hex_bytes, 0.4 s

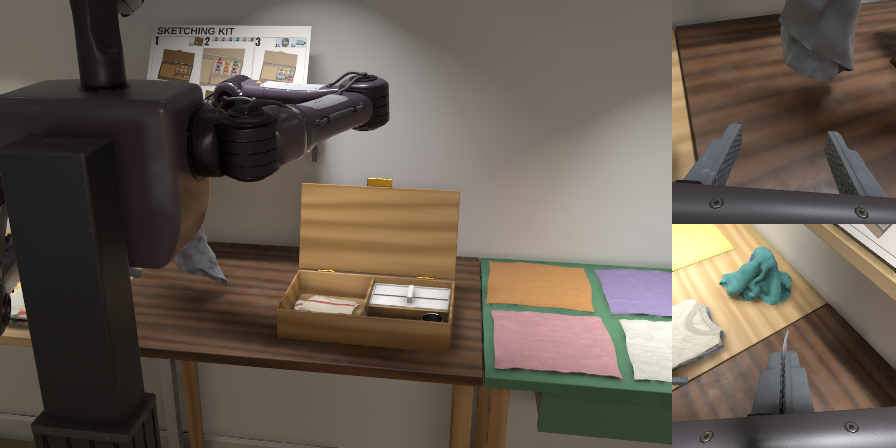R -364 471 1606, -51 64 57, 66 -13 74, 2. L -491 683 1489, 50 51 70, 81 0 -59, 71. Base. Camera 814, 0 36 93, 100 1 0

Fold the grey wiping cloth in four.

800800800800800800FCE8008008008008008005BD800800800
